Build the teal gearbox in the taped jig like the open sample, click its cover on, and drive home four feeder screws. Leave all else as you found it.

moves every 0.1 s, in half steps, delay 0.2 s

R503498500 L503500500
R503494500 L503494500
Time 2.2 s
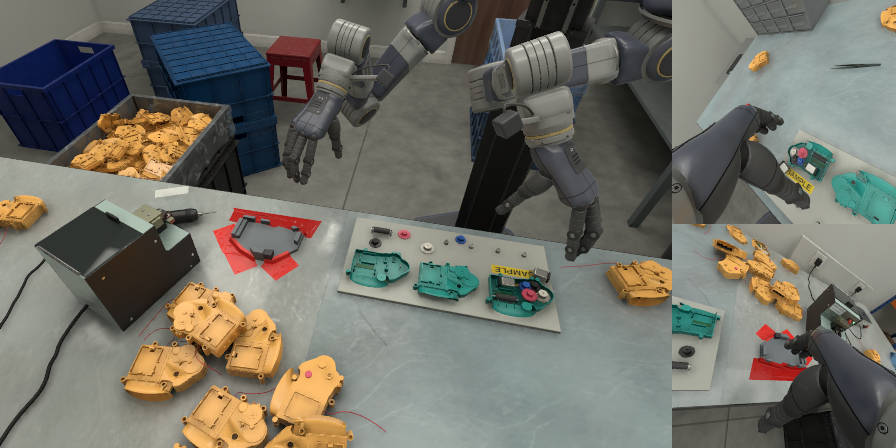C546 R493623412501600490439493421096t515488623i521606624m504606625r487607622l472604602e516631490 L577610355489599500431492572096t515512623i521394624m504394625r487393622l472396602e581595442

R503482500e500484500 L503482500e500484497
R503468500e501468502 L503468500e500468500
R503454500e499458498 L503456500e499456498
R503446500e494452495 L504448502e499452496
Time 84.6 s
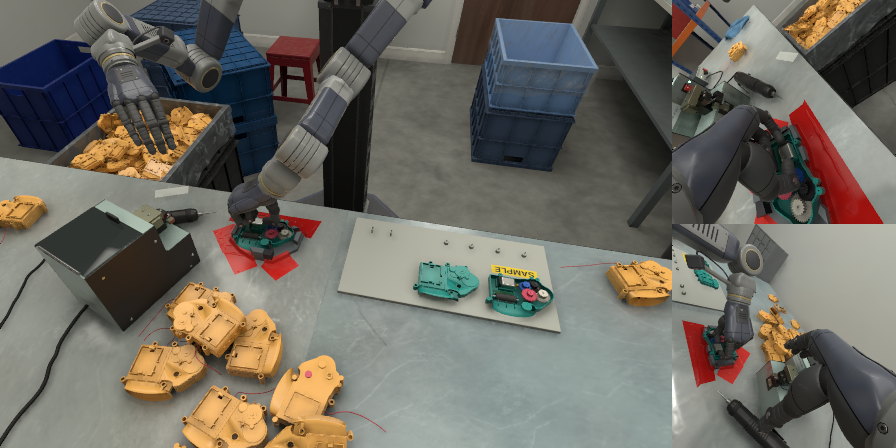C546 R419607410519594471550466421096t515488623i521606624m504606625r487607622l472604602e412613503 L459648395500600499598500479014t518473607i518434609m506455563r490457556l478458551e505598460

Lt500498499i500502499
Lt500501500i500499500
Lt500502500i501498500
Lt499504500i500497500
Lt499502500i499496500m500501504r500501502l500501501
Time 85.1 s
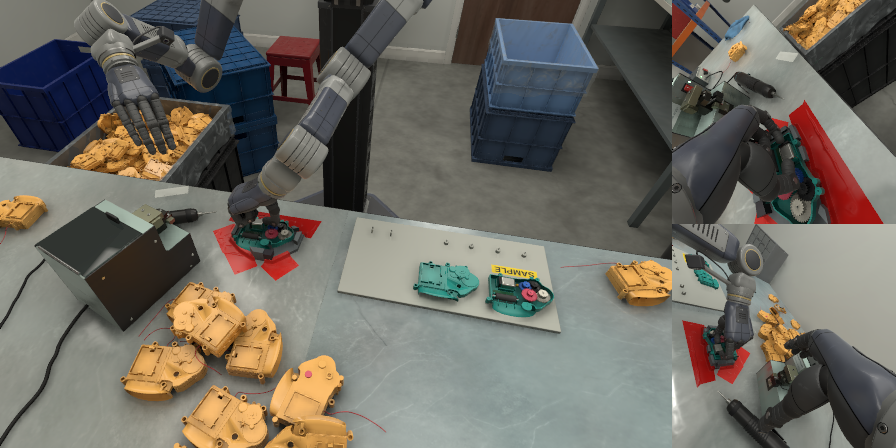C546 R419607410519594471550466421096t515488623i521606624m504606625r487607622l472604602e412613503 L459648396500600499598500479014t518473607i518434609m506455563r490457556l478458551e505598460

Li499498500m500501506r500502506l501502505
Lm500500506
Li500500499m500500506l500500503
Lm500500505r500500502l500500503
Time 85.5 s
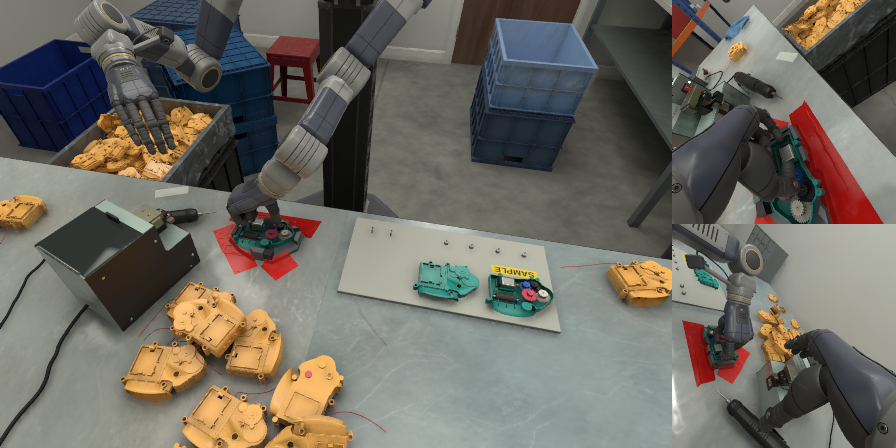C546 R419607410519594471550466421096t515488623i521606624m504606625r487607622l472604602e412613503 L459648396500600499598500479018t517476607i517430609m506456566r490458558l478459553e505598460

Lr500500502l500500502
L501490502m500500502r500500502
L498480501501500504500t500499500r500500502l500500501
L488484504504500512500m500500501
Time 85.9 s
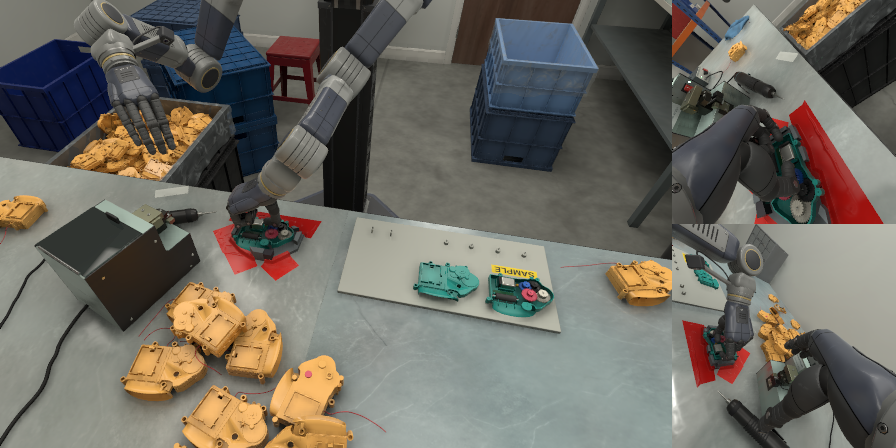C546 R419607410519594471550466421096t515488623i521606624m504606625r487607622l472604602e412613503 L459648395500600499598500479018t517476607i517430608m506456573r490459563l478460558e505598460

L480496507504500519500
L482506505504500519500r500501501l501500501
L488510504505500514500
L495510503503500508500r500501501l501501501
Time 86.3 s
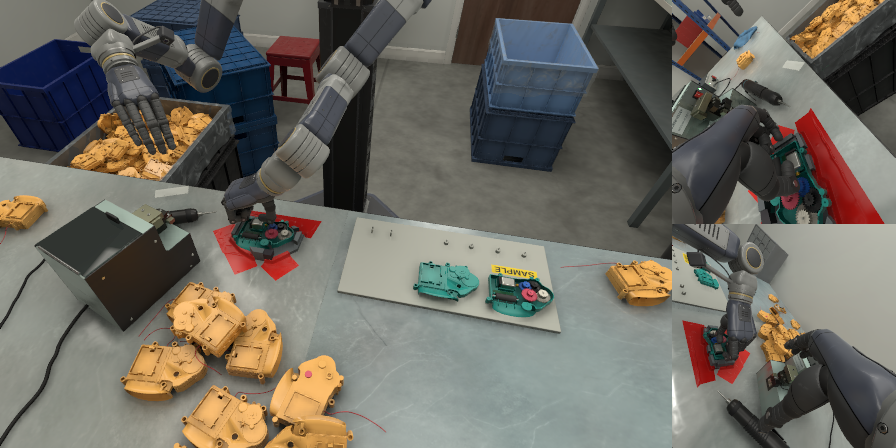C546 R419607410519594471550466421096t515488623i521606624m504606625r487607622l472604602e412613503 L456646396491600501597509479017t517476607i517430608m506456574r490459564l478460558e505598460

L500512503
L502516503
L502518503
L502522503t500501501
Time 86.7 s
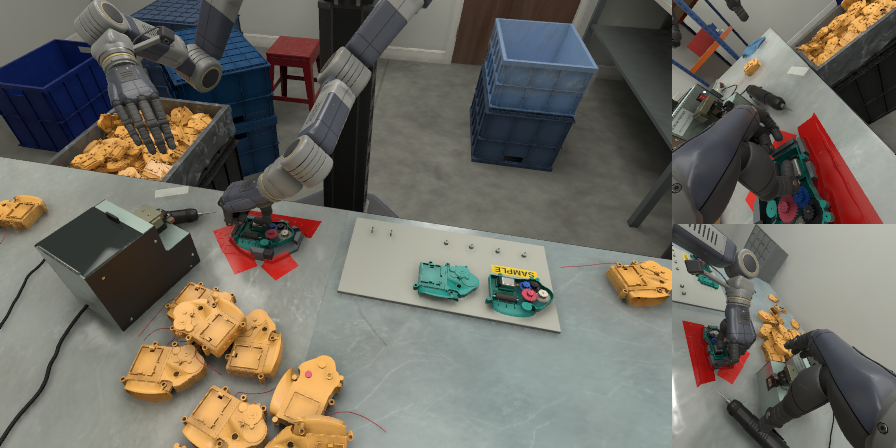C546 R419607410519594471550466421096t515488623i521606624m504606625r487607622l472604602e412613503 L454648396485599503597516479017t517475606i517430608m506456574r490460566l479461560e506598459

L504524502t501503502
L505524504
Lt500504503
Lt500504504
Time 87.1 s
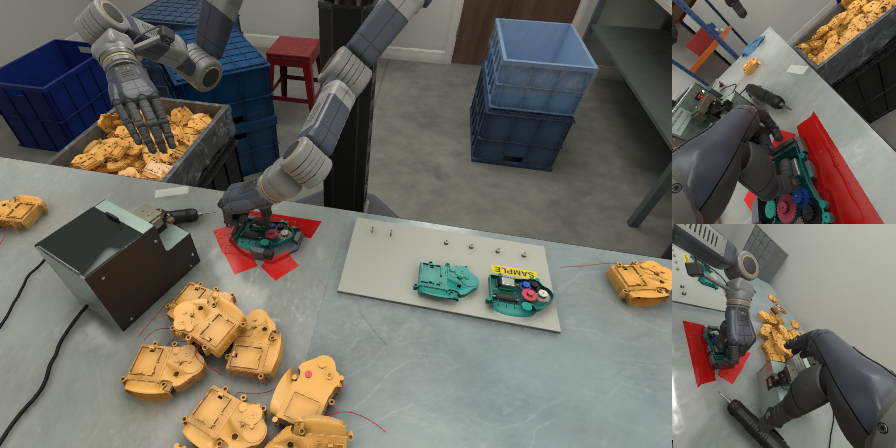C546 R419606411519594471550466421096t515488623i521606624m504606625r487607622l472604602e412613503 L454649396485599502597515479015t517474604i517430608m506456574r490460566l479461560e506598458

hold
Lt500505504
Lt500505505
Lt500506505
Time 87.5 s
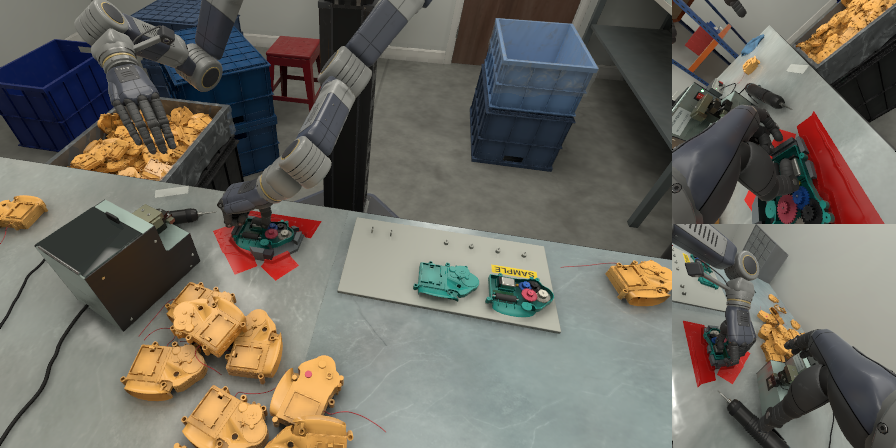C546 R419607411519594471550466421096t515488623i521606624m504606625r487607622l472604602e412613502 L454649396486599502597514479016t517474604i517430608m506456574r490460566l479461560e506598458

hold
Lt500507505
hold
Lt500508506
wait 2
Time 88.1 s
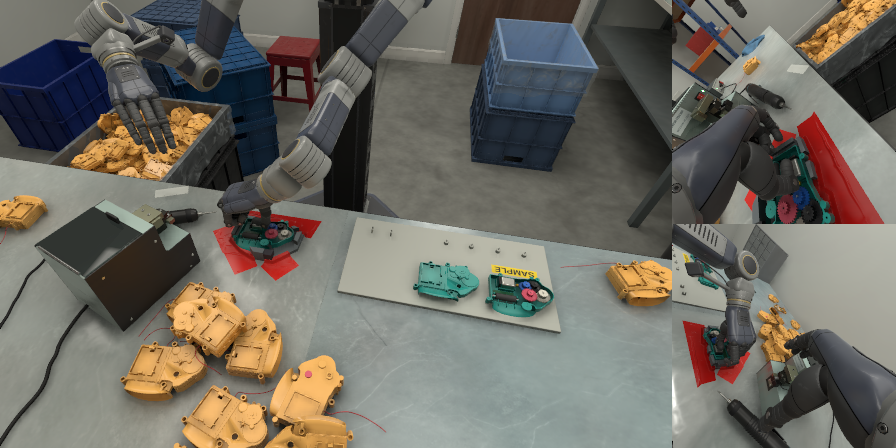C546 R419606411519594471550466421096t515488623i521606624m504606625r487607622l472604602e412613502 L454648396485599502597515479016t517474605i517430608m506456574r490460566l479461560e506598458

Lt500509506
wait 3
Lt500509505
Lt500510505
hold
hold
Lt500509504
hold
Lt500509503
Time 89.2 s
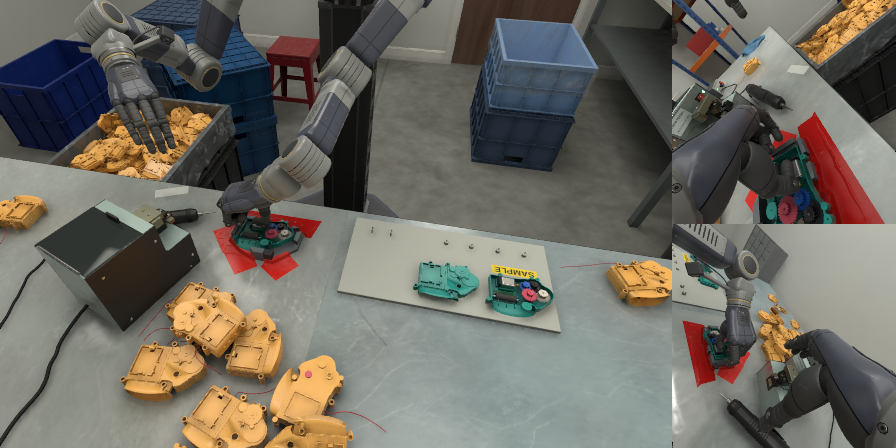C546 R419606411519594471550466421096t515488623i521606624m504606625r487607622l472604602e412613502 L453648396485599502597515479017t517475606i517430608m506456574r490460566l479461560e506598458

hold
L508516504t500508503
L508500504t500508502
L513478501501498502500t500507501
